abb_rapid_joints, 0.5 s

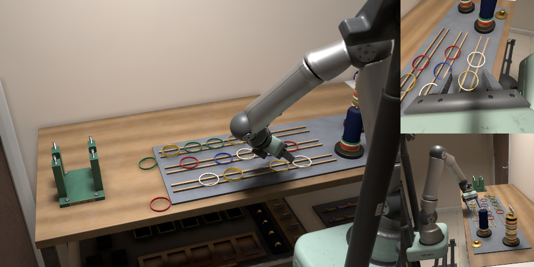R joints -26 14 27 126 -46 75 -34, 351 150 70, 29 -65 -71, -91 -41 0, 73. Torso joints 441. Camera -667 688 856, 81 -23 -53, -29 -96 -2
MoveAbsJ [-25.9,13.7,26.6,126.5,-46.3,74.9,-34.3], vmax, fine, tool0;
g_MoveTo 72.5;
Set_torso [440.8];

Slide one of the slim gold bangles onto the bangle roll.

MoveAbsJ [-26.4,16.6,26.1,127.7,-48.2,72.6,-30.7], vmax, fine, tool0;
